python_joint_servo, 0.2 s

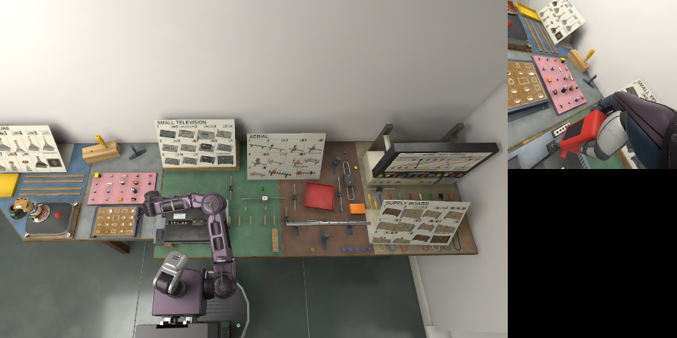R joints 106 -2 -99 96 68 -70 80, 454 187 1036, -1 -1 -100, 91 42 -1, 36, tips 7 14 104, 18 61 105, 4 65 105, -11 67 103, -23 59 92. Torso joints 666. Base. Camera -67 -256 2472, 43 -2 -90, -3 -100 1
arm.servo_j([1.843, -0.038, -1.725, 1.667, 1.191, -1.226, 1.397])
arm.gripper.move(0.036)
arm.move_thumb(0.007, 0.014, 0.104)
arm.move_index(0.018, 0.061, 0.105)
arm.move_middle(0.004, 0.065, 0.105)
arm.move_ring(-0.011, 0.067, 0.103)
arm.move_little(-0.023, 0.059, 0.092)
torso.move(0.666)
base.move(0.000, 0.000, 0.000)

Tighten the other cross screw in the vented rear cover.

arm.servo_j([1.828, -0.010, -1.710, 1.677, 1.193, -1.187, 1.304])
arm.gripper.move(0.021)
arm.move_thumb(0.026, 0.052, 0.089)
arm.move_index(0.017, 0.046, 0.101)
arm.move_middle(0.003, 0.052, 0.102)
arm.move_ring(-0.011, 0.060, 0.102)
